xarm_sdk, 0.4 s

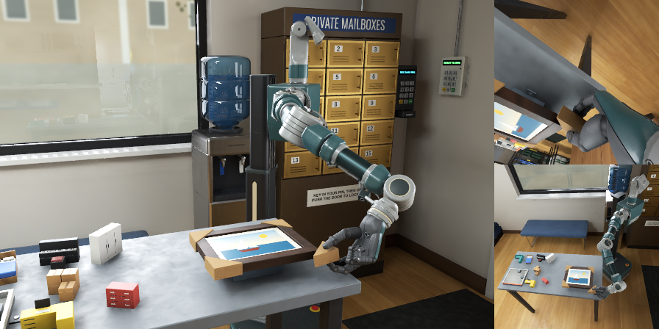R 351 -715 61, -70 -71 -10, 15 -1 -99, 22, tips 15 26 124, 23 64 125, 6 64 125, -10 43 56, -22 41 51. Base. Camera 536 -1602 479, -39 89 -23, 92 40 0
arm.set_servo_cartesian([351.1, -714.9, 61.4, -95.8, 6.7, 135.0])
arm.set_gripper_position(199)
arm.move_thumb(15.2, 26.4, 124.5)
arm.move_index(23.4, 63.6, 125.3)
arm.move_middle(6.3, 64.2, 124.9)
arm.move_ring(-9.9, 43.2, 55.9)
arm.move_little(-21.7, 41.5, 50.7)
base.move(0.0, 0.0, 0.0)

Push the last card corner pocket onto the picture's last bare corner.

arm.set_servo_cartesian([340.0, -714.5, 58.8, -90.9, 1.7, 135.4])
arm.set_gripper_position(68)
arm.move_thumb(16.0, 38.4, 121.6)
arm.move_index(22.3, 55.8, 122.9)
arm.move_middle(6.0, 59.6, 123.8)
arm.move_ring(-10.0, 43.4, 55.7)
arm.move_little(-21.3, 41.5, 50.7)
base.move(-0.1, -0.2, 0.0)
